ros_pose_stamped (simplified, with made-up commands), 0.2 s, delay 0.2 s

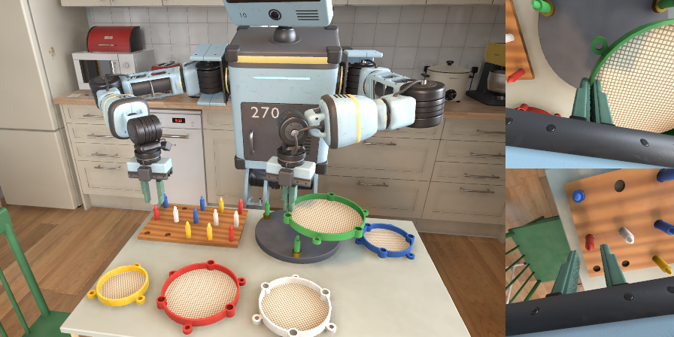R 377 -340 191, 0 0 -100, -2 100 0, 30. L 430 49 231, 0 1 -100, 26 97 1, 3. Base. Camera 1178 65 673, -90 -13 -41, -14 99 0
right_pose: {position: {x: 0.3766, y: -0.3400, z: 0.1910}, orientation: {x: 0.009, y: -1.000, z: -0.001, w: 0.000}}
right_gripper: {position: 0.0297}
left_pose: {position: {x: 0.4302, y: 0.0489, z: 0.2310}, orientation: {x: 0.129, y: 0.992, z: 0.004, w: 0.001}}
left_gripper: {position: 0.0030}
base: {forward: 0.0000, left: 0.0000, turn_left: 0.000}

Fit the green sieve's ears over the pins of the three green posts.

right_pose: {position: {x: 0.3764, y: -0.3401, z: 0.1903}, orientation: {x: 0.009, y: -1.000, z: -0.001, w: 0.001}}
left_pose: {position: {x: 0.3899, y: -0.0142, z: 0.2220}, orientation: {x: 0.033, y: 0.999, z: 0.003, w: 0.002}}
left_gripper: {position: 0.0003}
base: {forward: -0.0002, left: 0.0000, turn_left: 0.000}
